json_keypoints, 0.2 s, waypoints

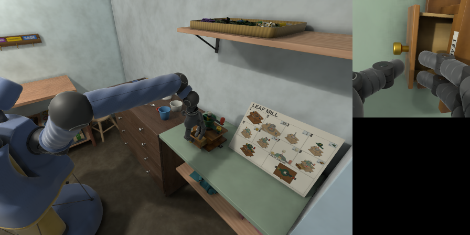R 219 -996 76, 14 -12 -98, 73 -66 18, 18, tips 0 -21 176, 15 19 178, -15 19 178. Base. Camera -509 -1015 699, 82 14 -56, 16 -99 -2
{"arm": {"points": [202.6, -981.7, 193.7, 205.4, -983.8, 72.3, 232.8, -1008.6, 79.2], "thumb": [0.0, -20.9, 176.1], "index": [15.2, 19.2, 177.7], "middle": [-15.2, 19.2, 177.8]}, "base": [0.0, 0.0, 0.000]}

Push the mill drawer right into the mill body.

{"arm": {"points": [199.8, -977.6, 206.5, 197.3, -979.5, 84.3, 235.5, -1003.7, 92.6], "thumb": [0.0, -26.9, 176.1], "index": [15.2, 25.1, 177.7], "middle": [-15.2, 25.2, 177.8]}}
